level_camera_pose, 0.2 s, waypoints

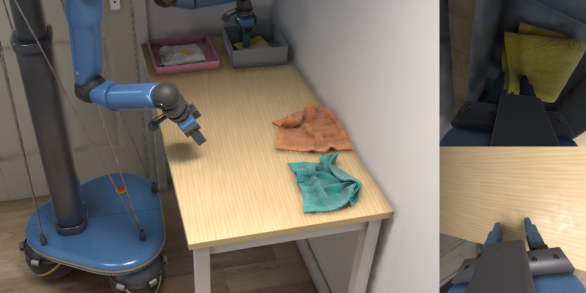R -75 1013 1429, 34 86 39, 47 21 -86, 50. L 97 1057 2140, 2 100 5, 33 4 -94, 35. Base. Camera 1093, 0 60 80, 100 0 0
R481753607534586539547521414050 L524764785502600505533504406035 B500500500

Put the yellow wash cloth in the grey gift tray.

L524765785502600506533505406032
